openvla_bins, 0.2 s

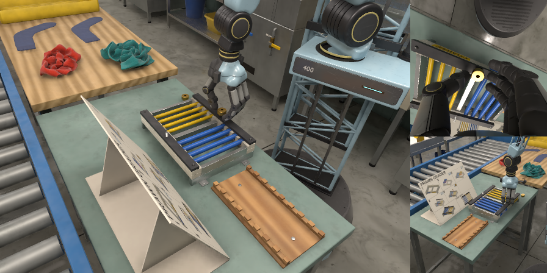R 59 -96 993, -6 77 63, 83 40 -40, 38, tips 0 -32 176, 30 29 178, 0 30 178, -30 29 178. Base. Camera 1415, 5 -77 -63

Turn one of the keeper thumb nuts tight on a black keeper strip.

128 129 129 133 63 75 64 128 128 128 128 128 128 128 128 128 128 128 128 128 128 128
